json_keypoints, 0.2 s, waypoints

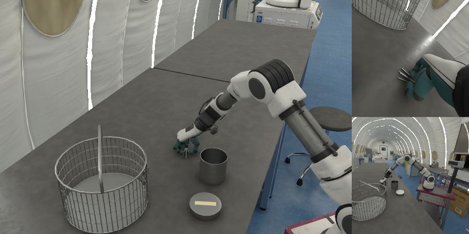R 515 -732 -4, 0 0 -100, 93 -36 0, 8, tips 18 30 107, 18 62 108, 6 44 65, -10 41 58. Camera 939 283 831, -30 -80 -51, -94 34 1
{"arm": {"points": [515.1, -731.9, 116.3, 501.7, -726.6, -3.7, 527.7, -736.6, -3.8], "thumb": [17.6, 30.1, 106.7], "index": [18.3, 61.8, 108.0], "middle": [6.3, 44.1, 65.5], "ring": [-9.9, 41.3, 58.2]}}

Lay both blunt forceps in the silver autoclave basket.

{"arm": {"points": [514.7, -730.3, 121.8, 505.8, -727.8, 1.7, 524.5, -734.8, 1.8], "thumb": [18.1, 32.0, 105.3], "index": [18.9, 57.7, 106.3], "middle": [6.2, 44.1, 66.2], "ring": [-9.9, 41.4, 58.1]}}
